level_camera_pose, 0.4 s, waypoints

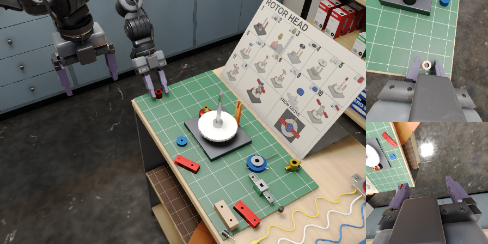R -207 492 557, 0 100 0, -88 0 -48, 94. L -82 745 787, 29 79 -54, -88 0 -48, 35. Base. Camera 1619, 0 75 66, 100 0 0
R448623389500600500412500452094 L479686447529579446412500452035 B500500500

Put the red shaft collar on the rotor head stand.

L479686447529579446412500452000
